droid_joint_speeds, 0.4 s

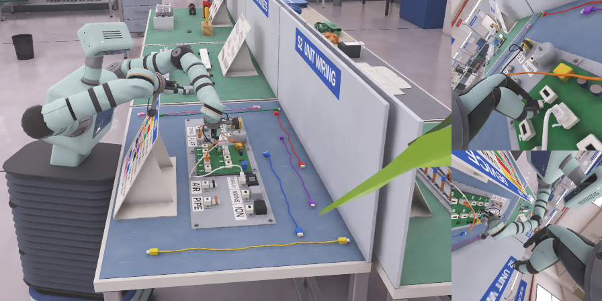R joints 141 106 -101 107 -27 64 23, 510 -232 1151, 77 56 -31, -59 80 -4, 20, tips 13 17 104, 13 62 105, 6 37 63. L joints 131 22 -117 72 -101 120 -55, 548 61 844, 0 0 -100, 26 -97 0, 9, tips 14 -22 105, 13 -51 106, 6 -37 54. Torso joints 120. Base. Camera 907 -1742 1660, -16 89 -42, 99 17 -2

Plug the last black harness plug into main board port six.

[0.00, 0.00, 0.00, 0.00, 0.00, 0.00, 0.00, 0.76, 0.000, 0.000, 0.000, 0.000, 0.000, 0.000, 0.000, 0.000, 0.000, 0.01, -0.03, -0.06, -0.17, 0.00, 0.04, -0.17, 1.00, 0.000, 0.000, 0.000, 0.000, 0.000, 0.000, 0.000, 0.000, 0.000, 0.000, 0.000, 0.000, 0.000]
